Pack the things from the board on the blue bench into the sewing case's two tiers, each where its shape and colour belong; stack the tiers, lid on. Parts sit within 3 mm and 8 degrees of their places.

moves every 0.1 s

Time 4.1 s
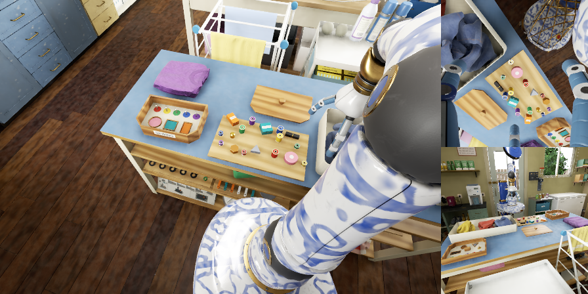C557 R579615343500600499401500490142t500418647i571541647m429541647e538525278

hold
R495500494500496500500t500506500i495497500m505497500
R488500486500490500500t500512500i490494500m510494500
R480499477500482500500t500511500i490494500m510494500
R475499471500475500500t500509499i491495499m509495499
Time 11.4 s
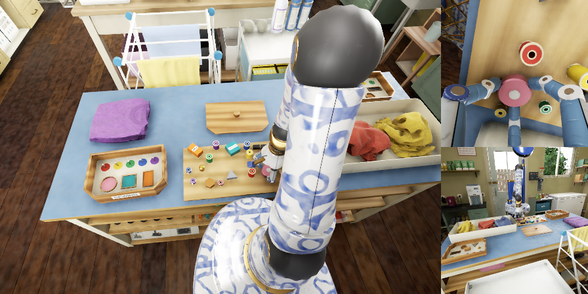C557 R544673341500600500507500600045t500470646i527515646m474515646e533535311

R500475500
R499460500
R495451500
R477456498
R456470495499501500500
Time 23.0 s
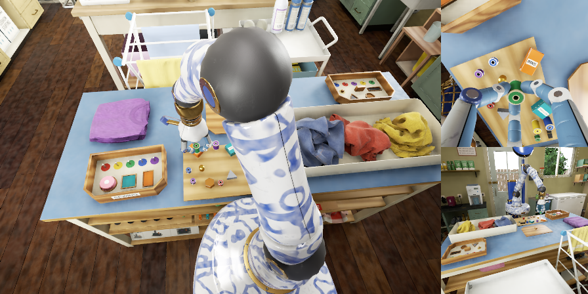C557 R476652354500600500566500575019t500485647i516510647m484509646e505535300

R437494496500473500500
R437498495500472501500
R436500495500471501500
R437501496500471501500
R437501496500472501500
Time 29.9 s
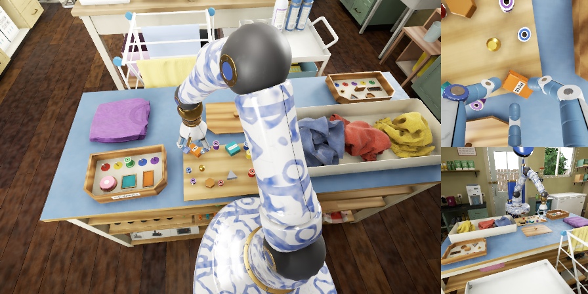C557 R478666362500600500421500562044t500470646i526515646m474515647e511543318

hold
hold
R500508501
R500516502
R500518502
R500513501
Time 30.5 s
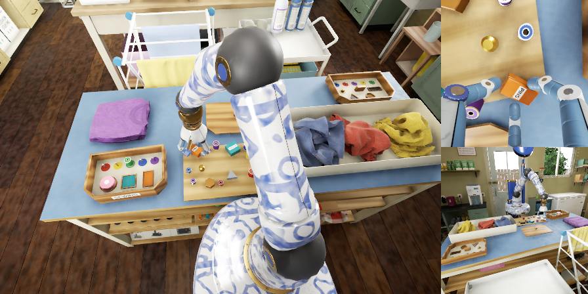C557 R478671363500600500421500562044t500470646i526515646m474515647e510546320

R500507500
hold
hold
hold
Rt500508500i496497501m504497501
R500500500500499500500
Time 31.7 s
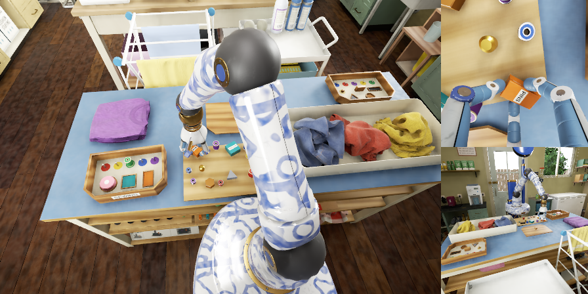C557 R478672363500600500421500561032t500476647i521511648m479511648e509547321

hold
Rt500504499
Rt500504498
hold
R500498500
R500488500
R499476500500498500500
R495464497500486500500
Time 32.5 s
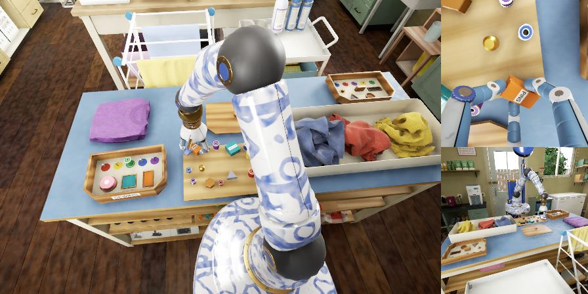C557 R478668363500600500420500560031t500478647i521512649m479511649e511545319

R489458493500472500500
R481464488500461500500e506487483
R474477484500456500500
R470488483500454500500
R471492483500453500500
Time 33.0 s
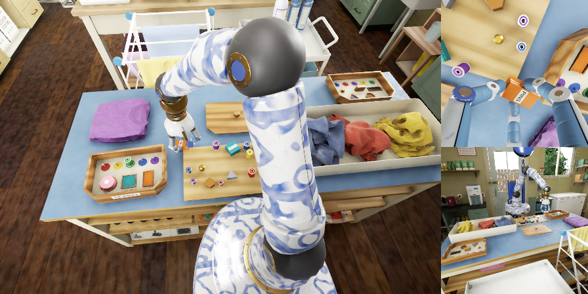C557 R469653358500600500400500506031t500478647i521512649m479511649e513539312

R472496483500454500500
R471498483500454501500
R472499483500453501500
R472500483500453501500
R471502483500453500500
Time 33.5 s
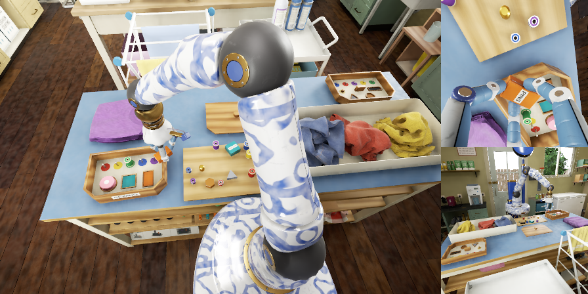C557 R452651348500600499435499424031t500478647i521512649m479511649e510542315

R470504482500454500500
R469507481500454501500
R469512481500455501500
R476524486500464501500
R485533491500476500500
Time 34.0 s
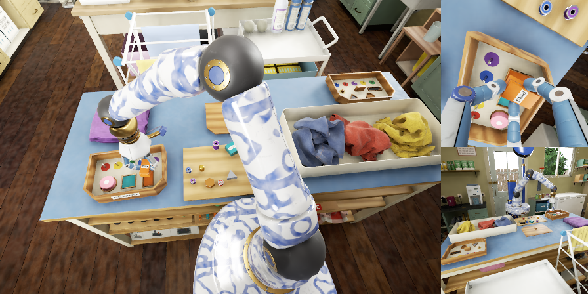C557 R437657340500600499508499400031t500478647i521512649m479511649e503550322

R494531496500488500500
R498521499
R500510500
R501504500500501501500
hold
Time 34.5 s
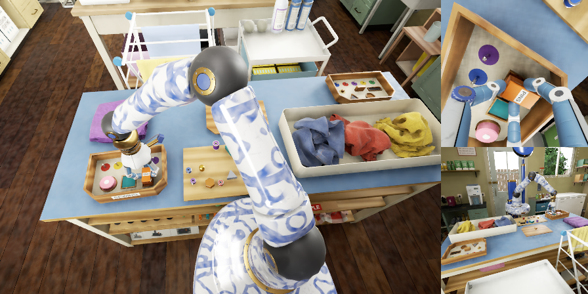C557 R436667338500600499518499402031t500478647i521512649m479511649e499556325

hold
R500499500
hold
R499500500499500499500
R498502499498499497500
R497504499497499496500
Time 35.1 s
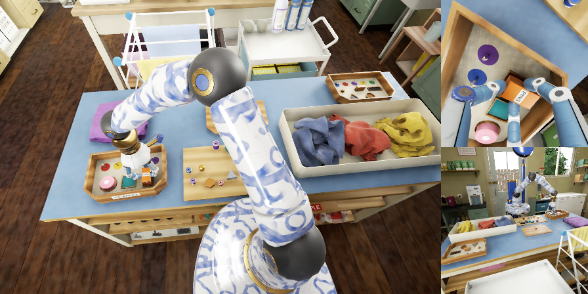C557 R435668338503600497519496402031t500478647i521512649m479511649e498557325

R499505499
R500505500
R501505500
R500504500
hold
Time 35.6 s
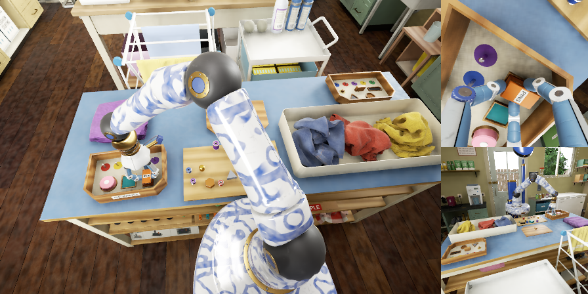C557 R435670338504600496519495402031t500478647i521512649m479511649e496560327

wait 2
Rt500499500i496499499m504498499
Rt500499500i499500500m501500500
Ri501501500m499501500
Rt500499500i502501500m499501500
Rt500498500m498501500
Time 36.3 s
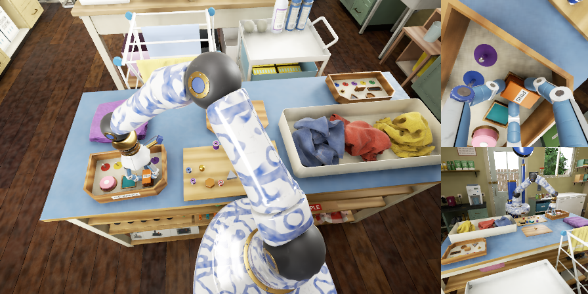C557 R435670338504600496519495402034t500476647i522513650m477512649e496560327

Rt500497500i502502500m498502500
Rt500492500i507505498m494504499
Rt500492500i507504498m495504498
Rt500496500i504502498
Rt500499500m499501499
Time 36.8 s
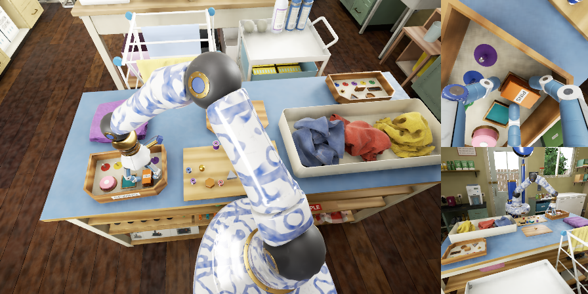C557 R435670338504600496519495402049t500468647i529517648m472516647e496560327

hold
Ri499500499
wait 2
R500488500t500506500i496497500m505497500
R503476500500502500500
R516467500500512499500t500505500i496497500m505497500
R530466501500525499500t500502499i497498499m504498499
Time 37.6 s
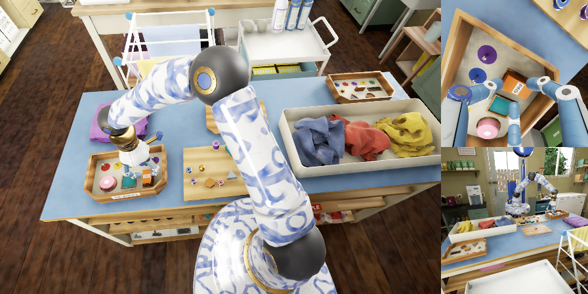C557 R437662338504600496512495401039t500473647i524514647m476513647e500554324

R543475502499536498500t500507497i491495496m510495496
R551487502498543498500t500502499i498499499m503499499
R552495502498546498500t500505499i494497498m506497498
R550498502498548498500t500497502i503502502m496502502
R547499502498547498500
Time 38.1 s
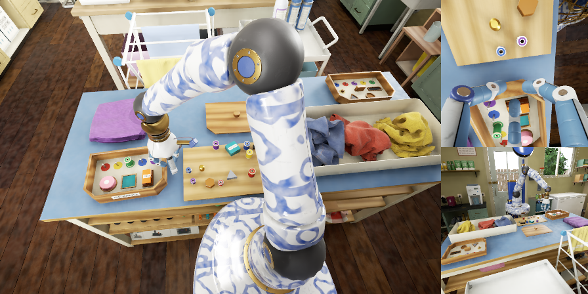C557 R461655339501600492442494419026t500478645i518511645m483510645e515540314

R545500502498547499500
R544500502497546499500
R544500502497546499500
R543500501497546500500
R543500501498546500500
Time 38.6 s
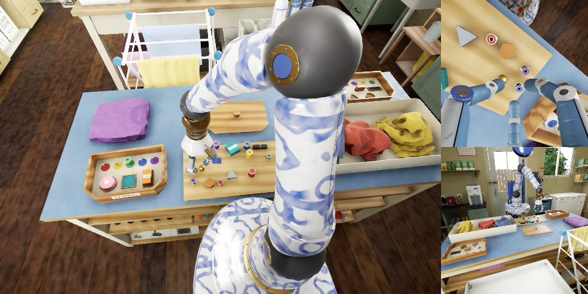C557 R482655339494599490402493481034t500475647i521513646m479512647e525533305

R543500501498546500500
R543500501498546500500
R545500501499546501500
R546500501499546501500
R548502501499546501500
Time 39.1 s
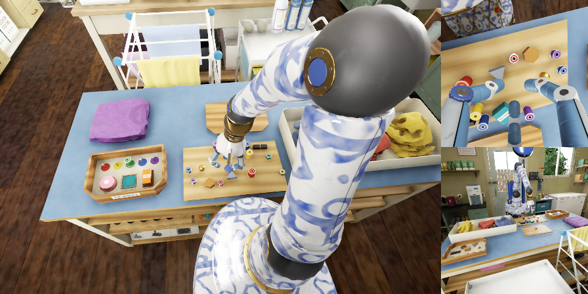C557 R507655340485599497426491567034t500475647i521513646m479512647e532528295

R550506501499545501500
R548512501499541501500
R542516501500534501500
R527517500500524500500
R514515500500515500500
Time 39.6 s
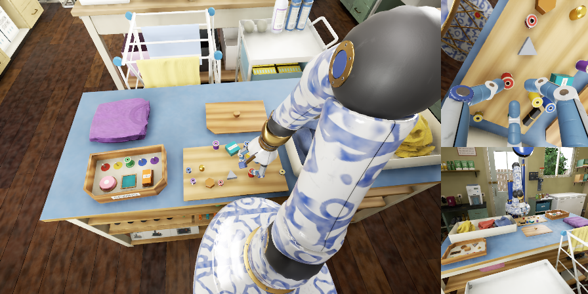C557 R528661340483598506484491598034t500475647i521513646m479512647e538529296

R504509499
hold
R500500500500500499500
hold
hold
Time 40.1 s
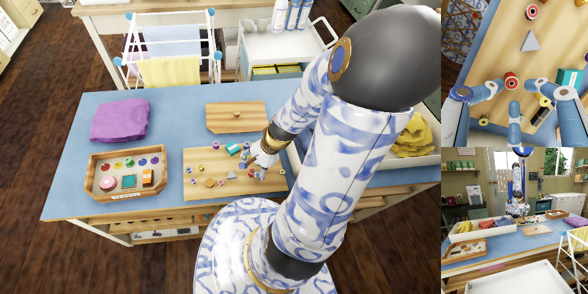C557 R529664340484599507490491599034t500475647i521513646m479512647e539529298

R499509499500490500500
R498517497500482500500
R498519498500486500500
R499516499500494500500
R500509499
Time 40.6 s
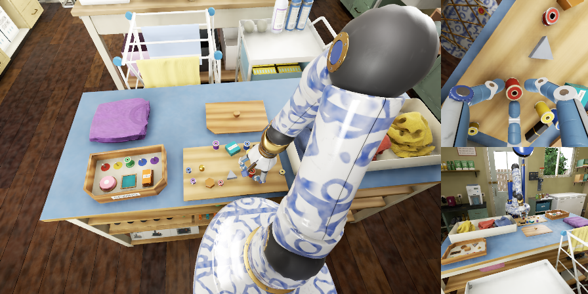C557 R529671339483599504473491596034t500475647i521513646m479512647e542533306

hold
hold
R499500500
hold
R500500500t500505500i496498500m505497500
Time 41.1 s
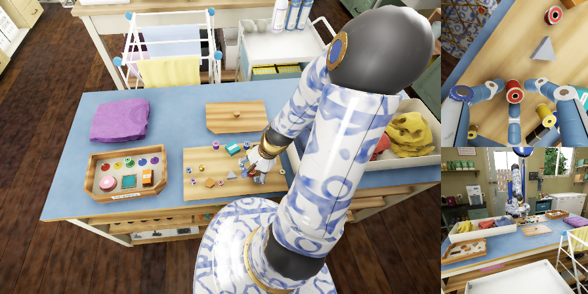C557 R529672339483599504473492596034t500475647i521513646m479512647e543534307

hold
Rt500506500i496498500
Rt500505500i496498500m505497500
Rt500505500i496498500m505497500
Rt500501500i499499500m502499500
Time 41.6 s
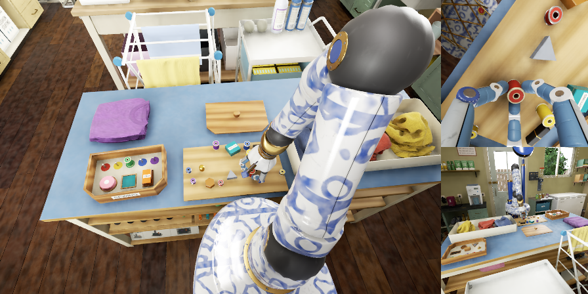C557 R529672339483599504473491596022t500482647i517510647m484509647e543534307

Rt500504498i496497498m504498497
Rt500507497i492495496m508495495
Rt500509495i489493494m511493493
hold
Rm510494495
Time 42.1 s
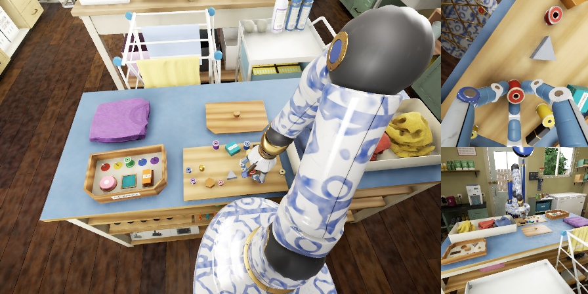C557 R529672339483599504473491596019t500483646i516509646m485508646e543534307

Ri490494495
hold
hold
R500488500
R498474500
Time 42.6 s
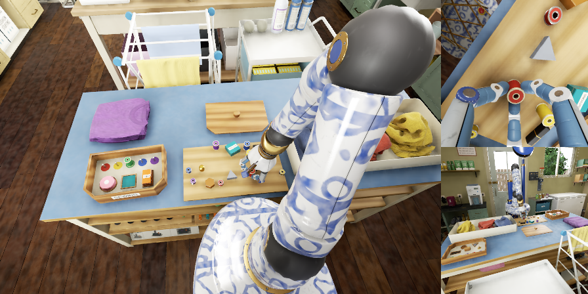C557 R529670339483599504473491596019t500483646i516509646m485508646e542533305

R489461500500501500500
R477456501500502500500
R459464502499503500500
R444477502499504500500
R436489503499504501500
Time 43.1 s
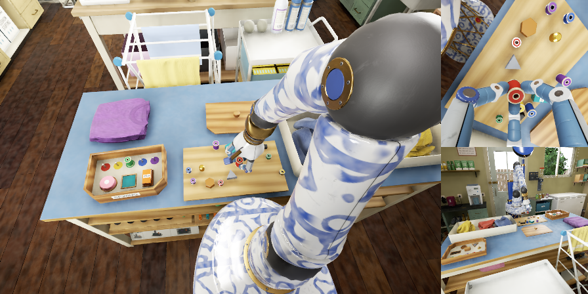C557 R513652340484599504477492597019t500483646i516509646m485508646e533526288

R434495503500504501500
R432498502500505501500
R431500502499506501500
R432500503499506501500
R433500503499505501500
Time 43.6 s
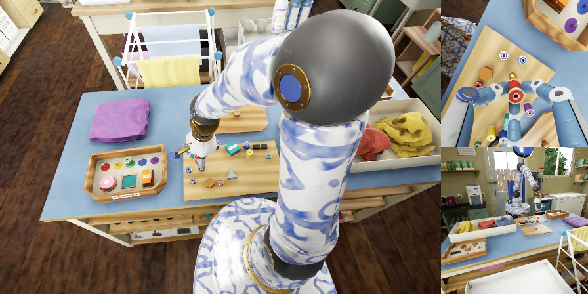C557 R479651342485599505486493599019t500483646i516509646m485508646e522529295

R433501502500505501500
R432501502500506501500
R432501502500506501500
R432500503500505501500
R433500503500505501500
